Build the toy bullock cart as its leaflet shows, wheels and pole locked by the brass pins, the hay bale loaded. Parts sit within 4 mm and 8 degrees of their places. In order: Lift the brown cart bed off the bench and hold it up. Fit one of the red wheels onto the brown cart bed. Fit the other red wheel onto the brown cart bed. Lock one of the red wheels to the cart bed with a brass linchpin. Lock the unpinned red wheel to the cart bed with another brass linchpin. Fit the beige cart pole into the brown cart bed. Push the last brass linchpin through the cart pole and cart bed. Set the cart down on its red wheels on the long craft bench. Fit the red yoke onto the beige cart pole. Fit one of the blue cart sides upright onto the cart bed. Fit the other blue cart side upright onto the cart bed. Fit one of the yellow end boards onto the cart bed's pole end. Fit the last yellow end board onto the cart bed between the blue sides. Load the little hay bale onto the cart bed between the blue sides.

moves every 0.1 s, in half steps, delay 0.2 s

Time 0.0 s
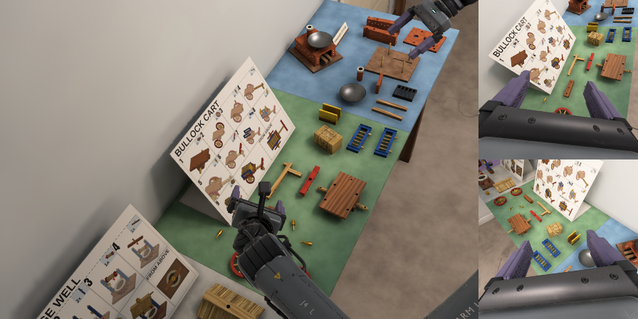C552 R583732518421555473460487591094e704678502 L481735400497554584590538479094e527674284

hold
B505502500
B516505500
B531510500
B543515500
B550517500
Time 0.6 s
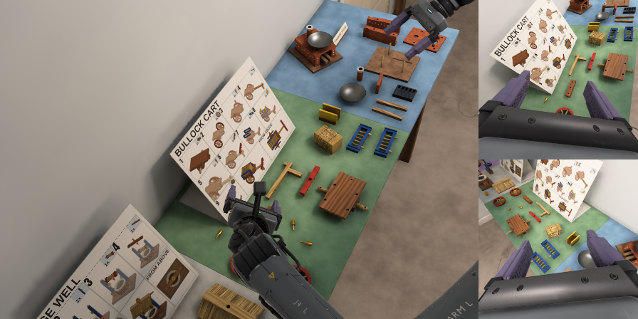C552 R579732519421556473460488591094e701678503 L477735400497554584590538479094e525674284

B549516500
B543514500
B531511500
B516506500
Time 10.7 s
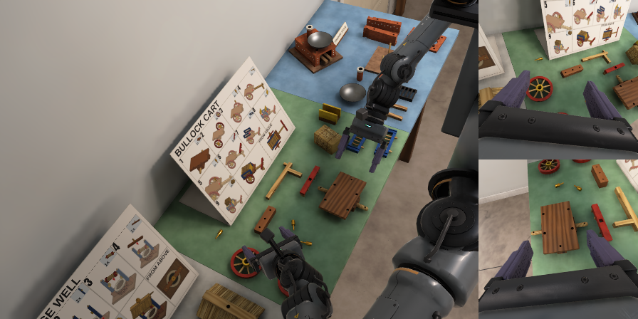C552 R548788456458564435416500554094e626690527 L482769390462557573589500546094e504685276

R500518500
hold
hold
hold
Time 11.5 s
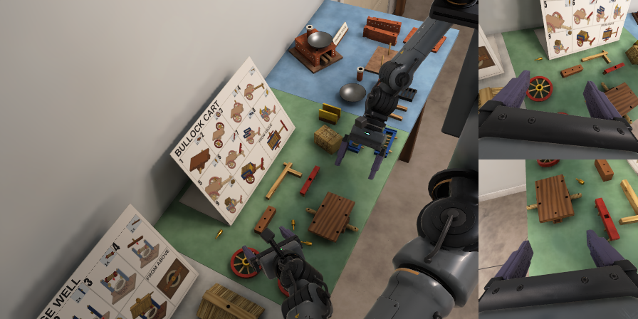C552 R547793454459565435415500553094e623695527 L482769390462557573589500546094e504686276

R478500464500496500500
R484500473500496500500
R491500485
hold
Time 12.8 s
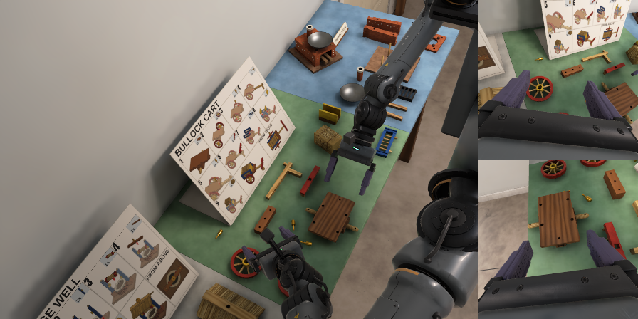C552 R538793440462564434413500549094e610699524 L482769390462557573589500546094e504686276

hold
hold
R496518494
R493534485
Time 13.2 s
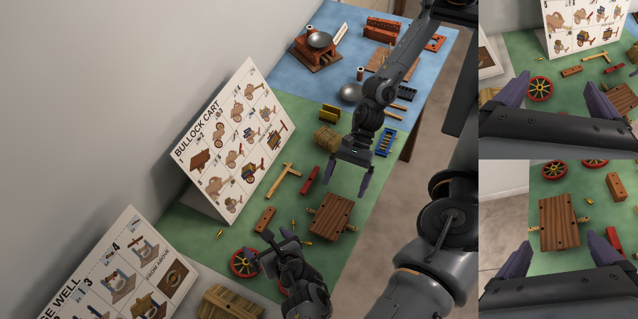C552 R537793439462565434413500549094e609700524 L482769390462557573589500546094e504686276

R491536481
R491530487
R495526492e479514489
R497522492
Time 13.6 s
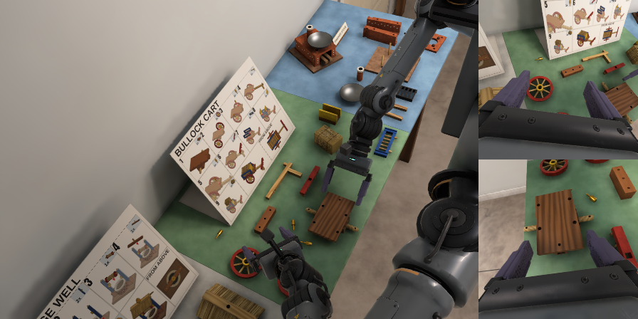C552 R536799436462564433413500549094e605704522 L482769390462557573589500546094e504686276

R498514496
R500504496
hold
R500500500500500500460
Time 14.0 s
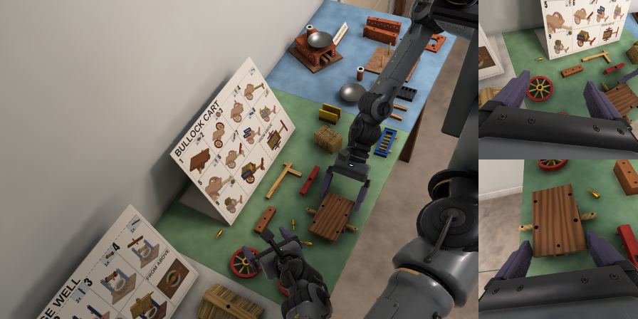C552 R535803435462564433413500549094e602707520 L482769390462557573589500546094e504685276

R500500500500500500460
R500500502500500500460
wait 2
R500500500500500500460
R500500500500500500490
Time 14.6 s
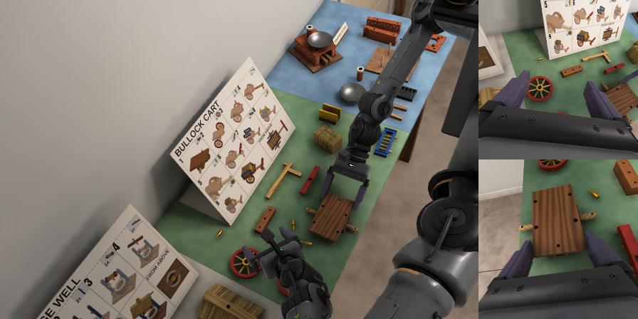C552 R535803435462564434413500549084e602707520 L482769390462557573589500546094e504685276

R500500500500500500490
R500500500500500500490
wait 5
R498480500498502498500 L506510494498494500500
R496462502496506498500 L515522491498490498500
R492456505492518497500 L523532488498486498500e497526508
R487458509488528495500 L527538484498482498500e497536510
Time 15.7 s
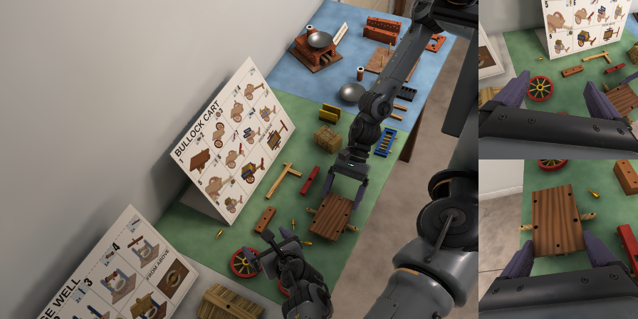C552 R535802435462564433413501550083e603706520 L482769389461558572588500548094e504686276

R481460513486532495500 L534546478496480498500e493542518
R477464516486534495500 L534550478496478498500e492552524
R473466520484534495500 L534552476496478498500e498560524
R473470520484532495500 L536550476496478498500e500562526
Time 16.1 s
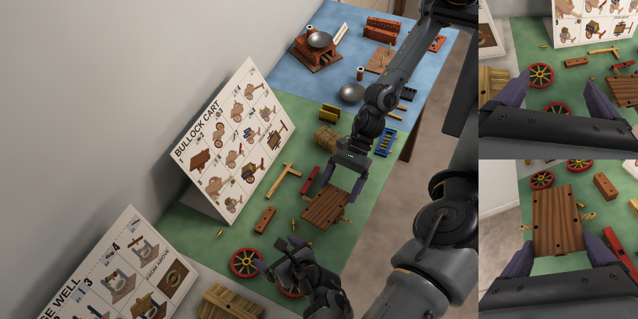C552 R532793437452561437424507564083e609704522 L488778385453560565581499558094e503693279

R468470524486534495500 L532546478496480498500
R468472524486534493500 L527542482498482498500
R468476526484534495500 L523536484498484498500
R466476528484534495500 L521530487498486498500
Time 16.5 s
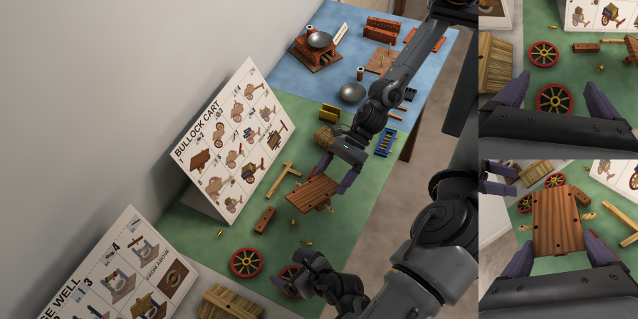C552 R526786441440557445444518581083e614704523 L496788380445563555571500571094e503706284

R466476528486532495500 L515520491498490500500
R464478530486532495500 L508512495498492500500
R466480530486534495500 L502506496
R466478528486534495500
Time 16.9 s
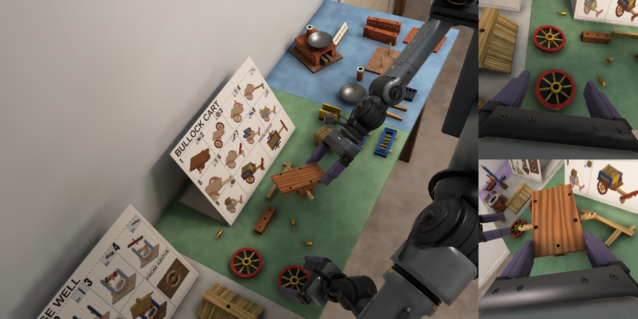C552 R518780447429555456467530590083e616704523 L500795377441564549563500578094e504715289

R466478528486534495500
R468480528486534495500e488500499 L500500500
R472480526486532495500
R474482522488528495500
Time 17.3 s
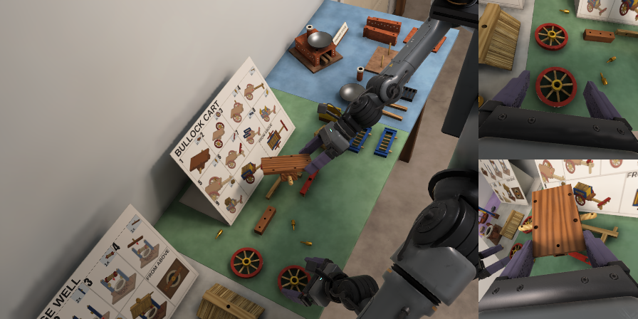C552 R511776454422555470493541591083e616705523 L501796377440565547562500579094e505717290

R481484517490522497500
R487488513492516497500
R493494508496508500500
R498496502
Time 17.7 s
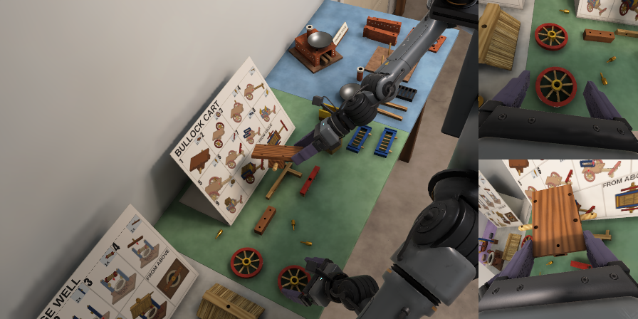C552 R505772459419555482514549586083e613705523 L501796377440564547562500579094e505717290

hold
hold
L493518508
L489534513
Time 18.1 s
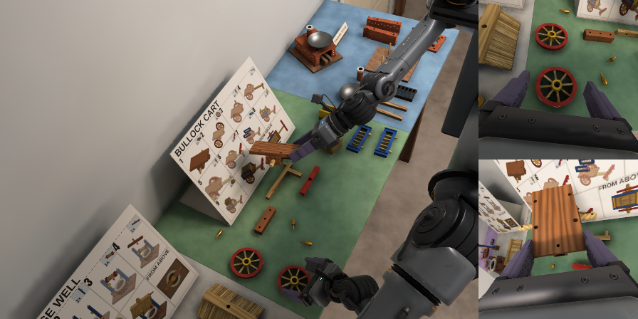C552 R505771460418556484517550585083e613705523 L501796377440565547562500579094e505717290

L489536513
L489530509
L489526507
L492522505
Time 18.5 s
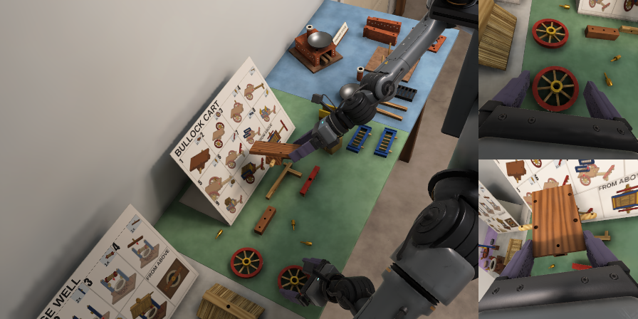C552 R505771460418556484517550585083e613705523 L499802379440564547562500579094e504719292

L496512504
hold
hold
L500500500500500500460
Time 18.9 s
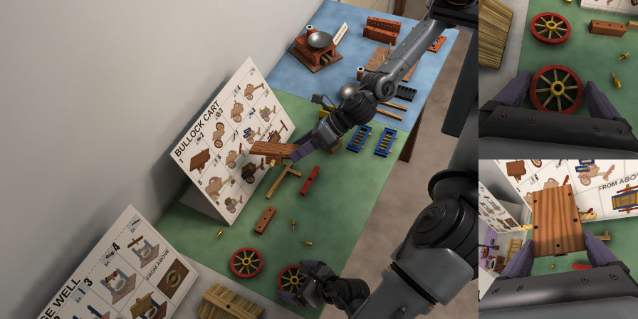C552 R505771460418556484517550585083e613705523 L497806380440564547562500579094e504721294

L500500500500500500460
L500500500500500500460
L500500500500500500460
L500500500500500500490
L500500500500500500490
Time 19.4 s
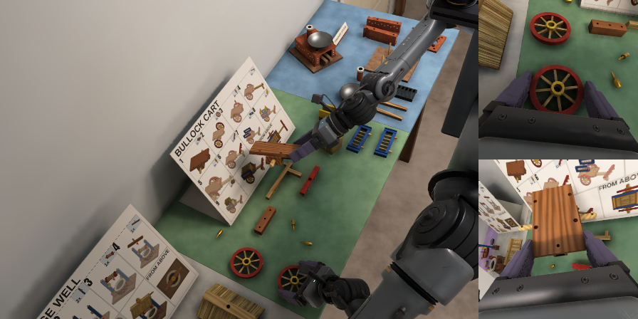C552 R505771460418556484517550585083e613705523 L497806380440564547562500579089e504721294

L500500500500500500490
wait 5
L500480502502500500500e494488498
L500462506506500498500e493480491
L495450516516498495500e493476485
L490442529527494492500
L487436543531494490500
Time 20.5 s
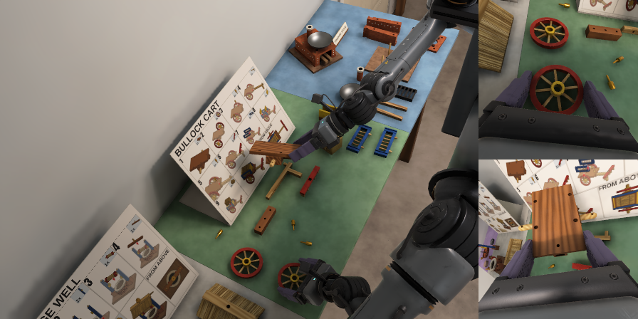C552 R505771460418556484517550585083e613705523 L497802381440564548562498579088e503719293

L484434553533494490500
L482434559533494490500
L479434567533496490500
L479436571533496490500
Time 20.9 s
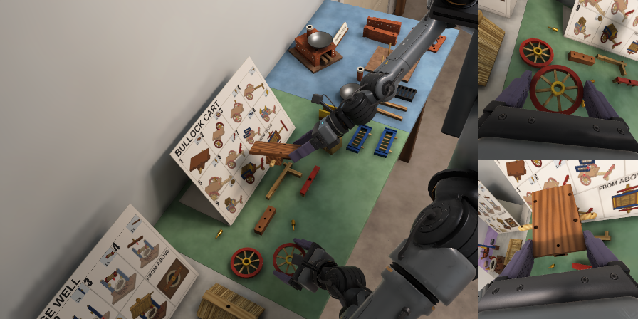C552 R505771460418556484517550585083e613705523 L495789390442556559557476579088e502714291

L479438575535494490500e480502531
L479442579535494490500
L478444581533494490500
L481450579533494488500
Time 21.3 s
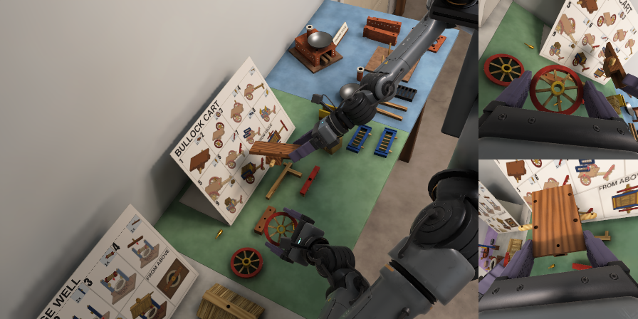C552 R505771460418556484517550585083e613705523 L490774405443544569551453572088e498713295

L483458577533494490500
L487466575533494490500
L489474569533494490500
L494484560531496492500e500530554
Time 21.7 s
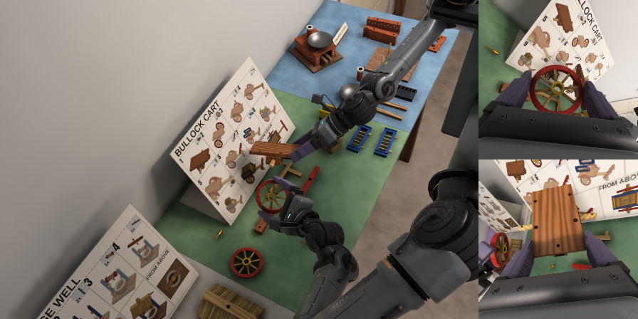C552 R505771460418556484517550585083e613705523 L486763423443530576543432559088e495717305

L499494550525496492500
L501504540514496495500
R500500500 L504512530
L503510516
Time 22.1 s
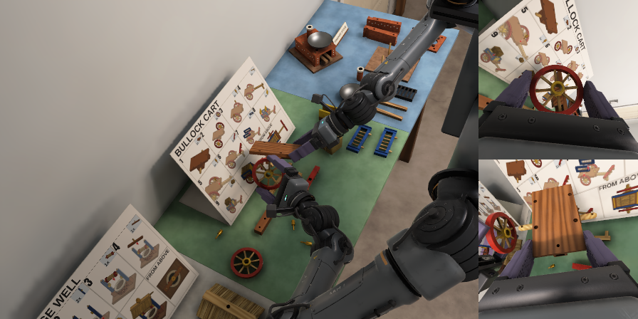C552 R505771460418556484517550585083e613705523 L485760436442517579536418544088e495724317

hold
hold
hold
L504502504
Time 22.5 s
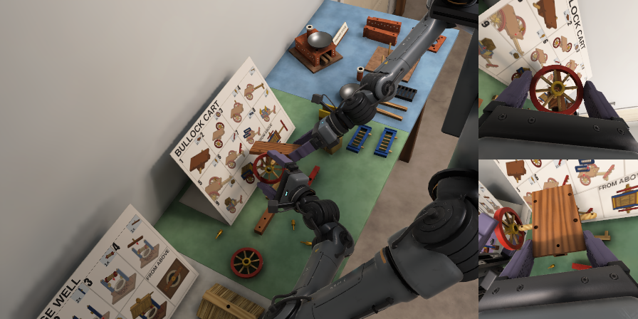C552 R505772460418556484517550585083e613705523 L485761440441515579535416542088e496727321

L505506508
L505506510
L503506510
L503508512
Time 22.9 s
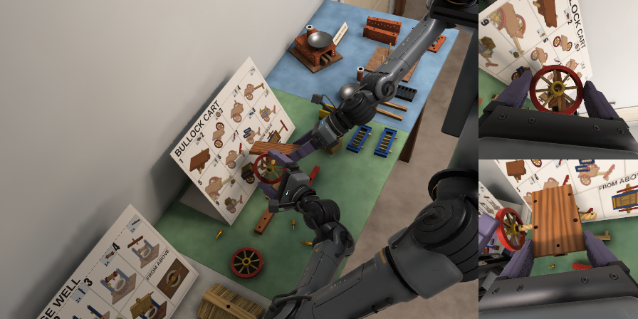C552 R505772460418556484517550585083e613705522 L486762441441516579535417543088e497728322

L503508516
L505510520
L504514522
L505514520
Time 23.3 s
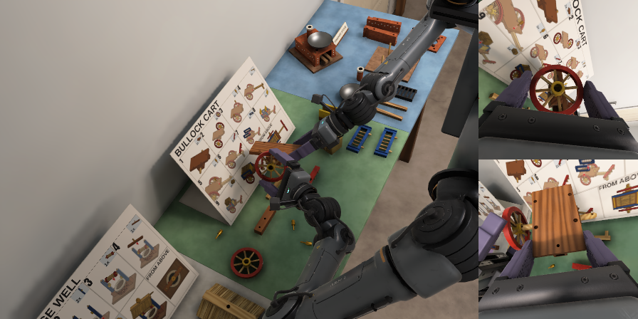C552 R505772460419556484517550585083e613705522 L486763444441515579535417542088e497729325

L505512518
L501506510498500500500
R498498500500502500500
R498498500 L500498500
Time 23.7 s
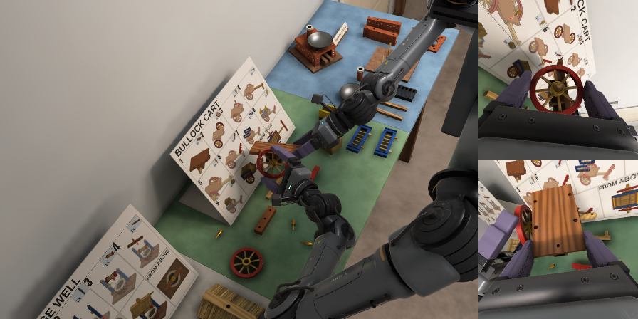C552 R505772460419556484517550585083e613705523 L487766449441515579535417542088e499732329

hold
hold
hold
L500500500500500500510
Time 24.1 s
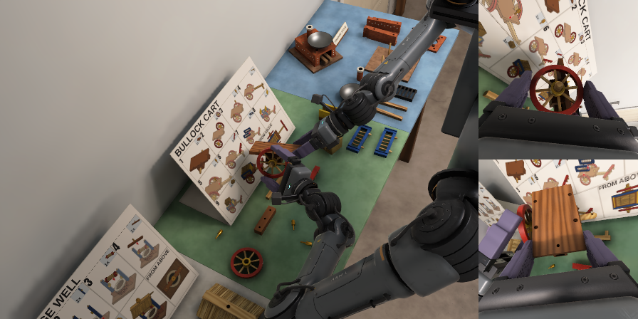C552 R505771460419556484518550585083e613705522 L487766449441516579535417543088e499732329

hold
hold
hold
hold
hold
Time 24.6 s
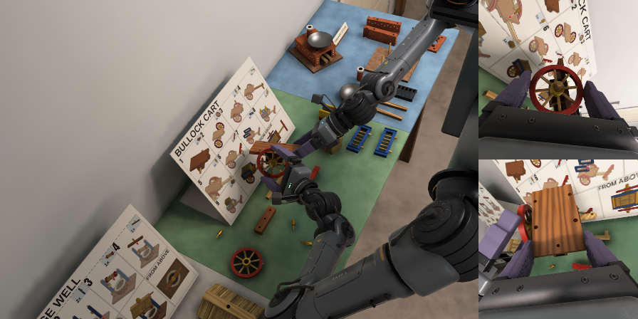C552 R505771460419556484518550585083e613705522 L487766449441516579535417543094e499732329

hold
L500500500
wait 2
L503494486
R500500500500498502500 L506490472e493490479
R505498492504492502500 L507486458496500502500e490484469
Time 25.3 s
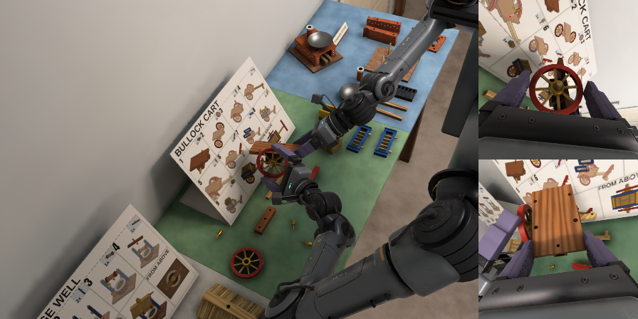C552 R505771460419556484518550585083e613705522 L487767449441516579535417543094e499732329

R509496489508484503500 L505484450490502505500e489478459
R513492485510476505500 L504486440481502507500
R515492479512470507500 L501490432475502508500
R520492477514468507500 L497498430475502510500
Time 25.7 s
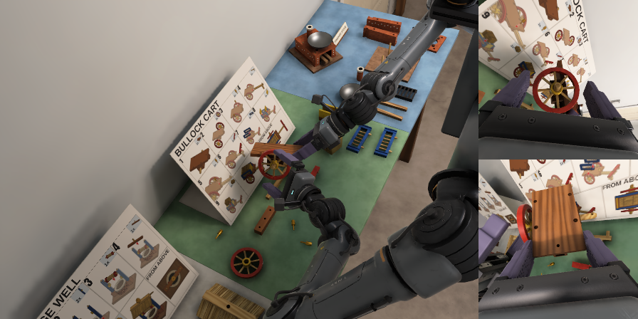C552 R506771458419556481512548587083e613705523 L489764441441518579537419546094e497729323

R520492475514468507500 L493504431475504510500
R520492477514468507500 L490512435473504510500
R520492475514468507500 L486518437473502510500e497464454
R520490475514468507500 L482524441475502508500e501466460
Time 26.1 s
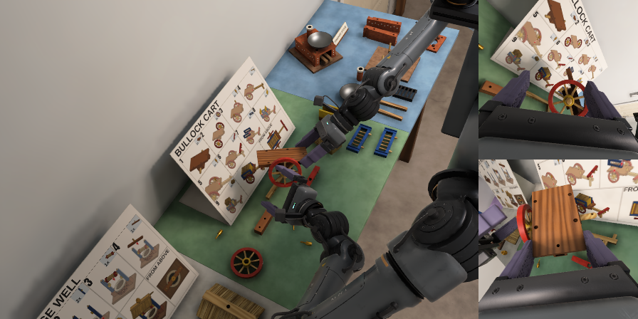C552 R510769453423554467489539591083e615702524 L488763425441529575543432559094e496721309

R522490477512468507500 L480528444475502508500e503468462
R522492477512468507500 L477536448473502510500
R522494477514468507500 L475540452473504510500
R522492477514468507500 L473542454475502508500
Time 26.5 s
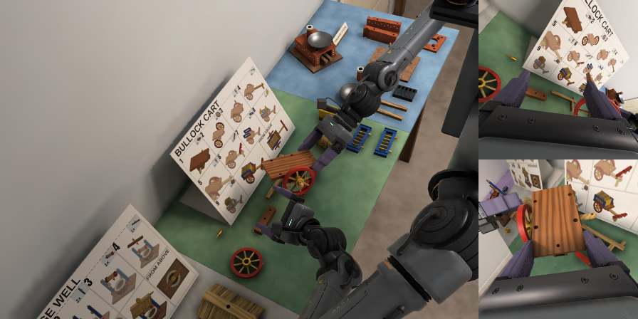C552 R514768448430555454464528589083e616698525 L485768412440539570548448570094e496714300

R522492475514468505500 L473546456475502508500
R522492477514468505500e482478503 L475550460473502510500
R522492477514468507500 L472550466473502510500
R522492477514466507500 L472550470473504508500
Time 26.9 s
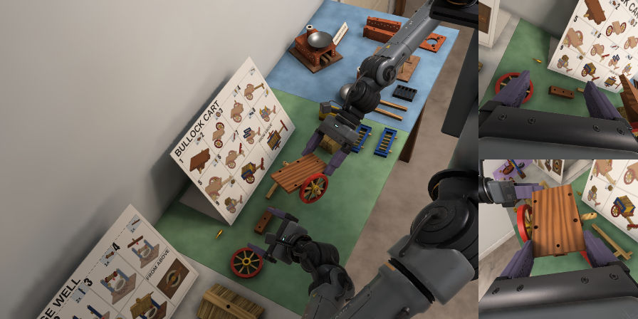C552 R519766443440558444442517580083e614695526 L479777402438547563553467578094e497710295

R521494479512468507500 L474550474475502508500
R519494481512470505500 L475544478477502508500e493504516
R519494483510474505500 L483538487481502507500
R513494487508478505500 L483530489486502505500
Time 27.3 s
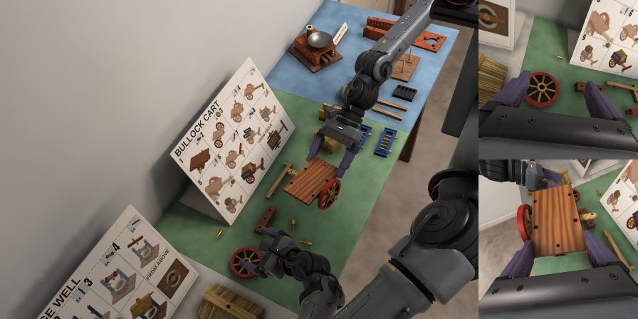C552 R524765438452561437423506564083e610691526 L473788395435554554557487581094e497710295

R511498491506484502500 L489524491488500503500
L494512496494500502500
R502498500500498502500
hold
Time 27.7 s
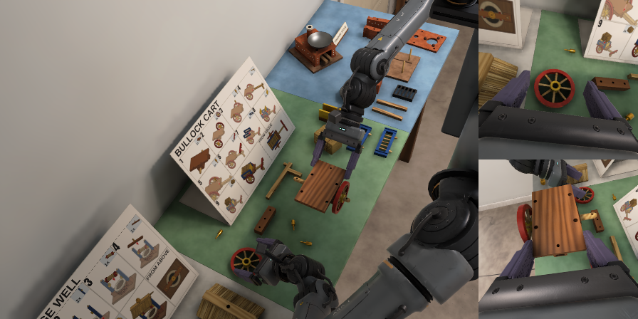C552 R527764435462565434413500550083e607689526 L469796392434557548558499581094e496711298

hold
hold
L493516508
L487534513
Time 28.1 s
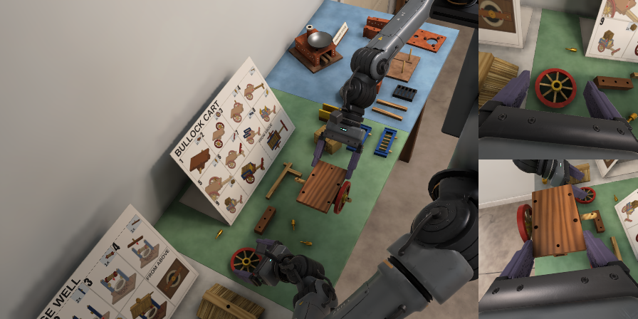C552 R528764435462565434413499549083e607689526 L469796392434558548558500581094e496711298

L487536513
L489530509
L490526505
L490522505
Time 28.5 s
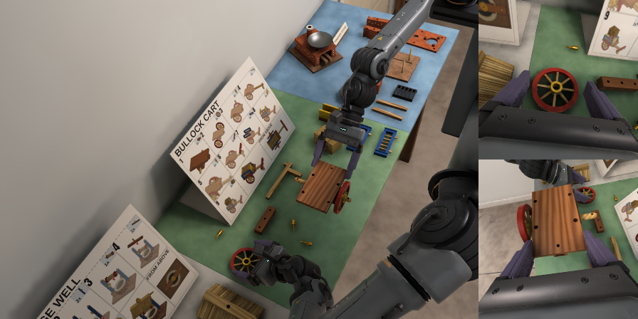C552 R528764435462565434413499549083e607689526 L467801394434557548558500581094e495714301

L494512504
hold
L500500500
L500500500500500500460
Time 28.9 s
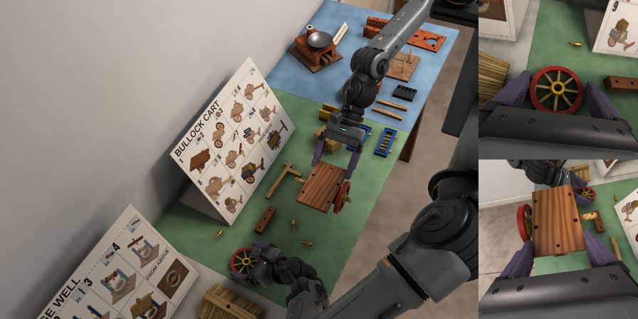C552 R528764435462565434413499549083e607689526 L465806395434557548558500581094e495717304

L500500500500500500460
L500500500500500500460
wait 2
L500500500500500500490
L500500500500500500490
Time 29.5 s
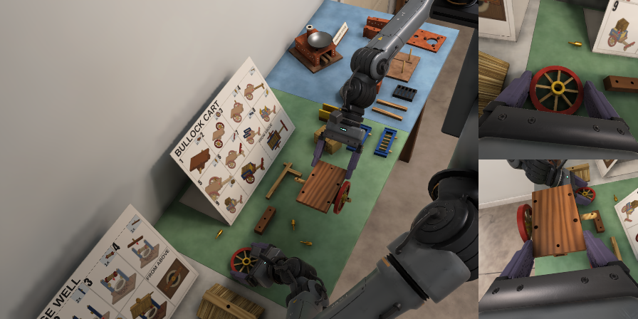C552 R528764435462565434413499549083e607689526 L465806395434557548558500581089e495717304

L500500500500500500490
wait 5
L500482502500502498500
L502466504498502494500
L503464510499506484500
L509472517500512474500
L512472523500516470500
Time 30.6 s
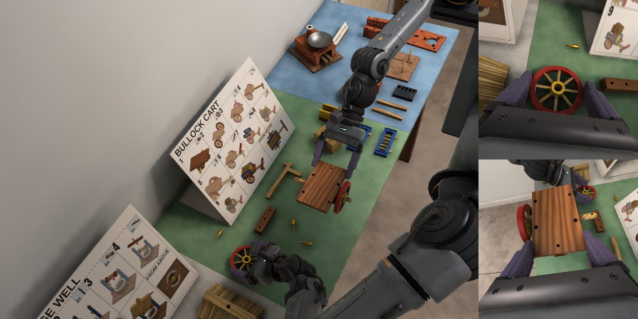C552 R528764435462565434413499549083e607689526 L466802396435559548559499581088e495714302

L514472527498516468500
L514472531498516466500e480458505
L516472535498516466500
R498498500 L515474537496514466500
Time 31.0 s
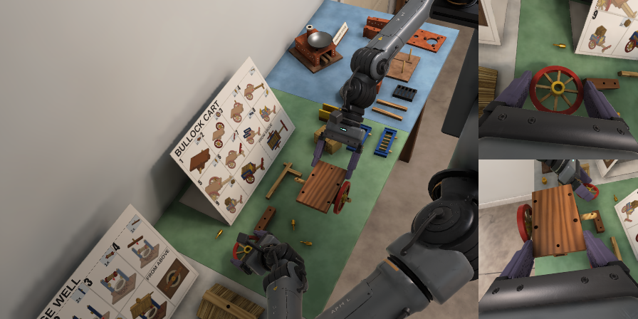C552 R528764435462564434413499549083e607689526 L468796400454571553565486575088e493705297

L517474541496514466500
L519474543498516466500
L519474543498516468500
L521474546498516468500
